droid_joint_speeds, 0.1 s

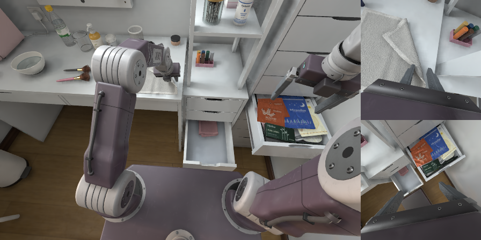R joints 26 -8 99 1 79 -6, 324 -311 1004, 17 -6 -98, -34 -94 0, 110. L joints -10 42 85 1 25 10, 615 91 783, 47 -9 -88, 0 -100 10, 38. Torso joints 478. Camera 10 4 1375, 52 4 -85, 7 -100 0

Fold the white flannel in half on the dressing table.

[0.00, -0.01, 0.01, 0.00, 0.00, 0.00, 0.00, 0.08, -0.18, -0.05, 0.07, 0.23, -0.13, 0.66, 0.001]
